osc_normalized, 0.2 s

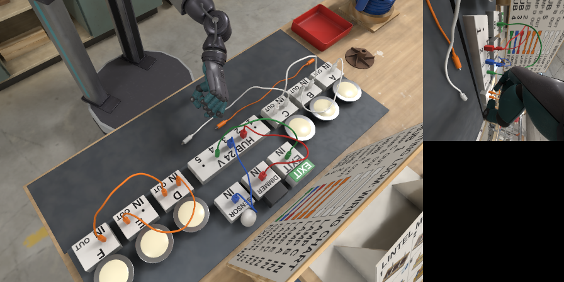R 603 -371 100, -31 -73 -61, 92 -39 -1, 8, tips 18 29 104, 18 67 105, 6 37 86, -8 31 78, -18 32 70. Base. Camera 847 -764 769, -22 43 -87, 88 48 1

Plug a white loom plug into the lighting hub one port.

[-0.047, -0.143, -0.060, 0.009, -0.001, -0.001, 0.84, 0.000, 0.000, 0.000, 0.000, 0.000, 0.000, 0.000, 0.000, 0.000, 0.000, 0.000, 0.000, 0.000, 0.000, 0.000, 0.000, 0.000, 0.000]
